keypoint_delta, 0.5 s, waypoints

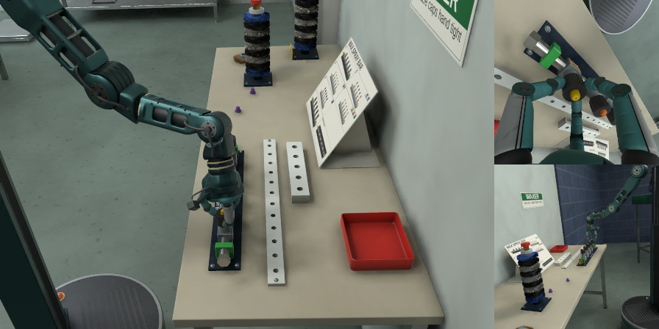R -86 788 902, -6 97 24, -27 -25 93, 34, tips 0 -30 152, 19 11 152, -21 12 152. Base. Camera 895, -2 58 81, 100 3 0

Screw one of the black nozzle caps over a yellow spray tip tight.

R471500509514496507602504457t500510497i488493494m515492493 B501500500
